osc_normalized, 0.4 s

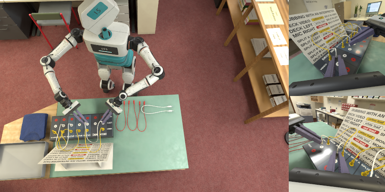R 687 -54 110, 50 71 -49, 82 -58 0, 11. L 656 72 105, 71 -50 -49, -58 -82 0, 11. Base. Camera 962 401 1507, -37 -3 -93, -15 99 2

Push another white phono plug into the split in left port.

[-0.012, 0.004, -0.099, 0.012, -0.006, 0.000, 1.00, -0.014, 0.007, -0.094, -0.003, -0.006, 0.000, 1.00, 0.000, 0.000, 0.000]
